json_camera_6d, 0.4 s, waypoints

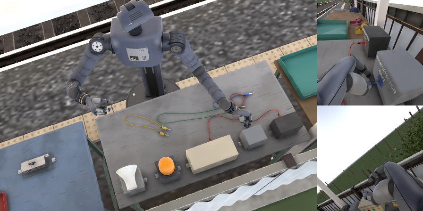R -248 0 1613, 100 -5 6, 8 81 -58, 13, tips 15 27 125, 15 66 125, 6 44 74, -10 40 66, -22 39 60. L 554 128 1945, 30 86 41, -93 36 -7, 0, tips 15 -41 123, 17 -51 123, 7 -45 63, -10 -43 56, -22 -42 51. Base. Camera 1930, -9 -40 -91
{"right": {"position": [-0.248, 0.000, 1.613], "rotation": [0.019, -0.585, -0.810, 0.077, 0.809, -0.583], "gripper": 0.013, "thumb": [0.015, 0.027, 0.125], "index": [0.015, 0.066, 0.125], "middle": [0.006, 0.044, 0.074], "ring": [-0.010, 0.040, 0.066], "little": [-0.022, 0.039, 0.060]}, "left": {"position": [0.554, 0.128, 1.945], "rotation": [0.211, 0.363, -0.908, -0.929, 0.362, -0.071], "gripper": 0.000, "thumb": [0.015, -0.041, 0.123], "index": [0.017, -0.051, 0.123], "middle": [0.007, -0.045, 0.063], "ring": [-0.010, -0.043, 0.056], "little": [-0.022, -0.042, 0.051]}, "base": [0.000, 0.000, 0.000]}

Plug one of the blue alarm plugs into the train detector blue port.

{"right": {"position": [-0.246, 0.001, 1.613], "rotation": [0.020, -0.587, -0.809, 0.077, 0.808, -0.584], "gripper": 0.013, "thumb": [0.015, 0.027, 0.125], "index": [0.015, 0.066, 0.125], "middle": [0.006, 0.044, 0.074], "ring": [-0.010, 0.040, 0.067], "little": [-0.021, 0.039, 0.060]}, "left": {"position": [0.555, 0.131, 1.950], "rotation": [0.215, 0.369, -0.904, -0.930, 0.360, -0.074], "gripper": 0.000, "thumb": [0.015, -0.043, 0.123], "index": [0.016, -0.053, 0.124], "middle": [0.007, -0.044, 0.070], "ring": [-0.010, -0.041, 0.062], "little": [-0.021, -0.040, 0.056]}, "base": [0.000, 0.000, 0.000]}
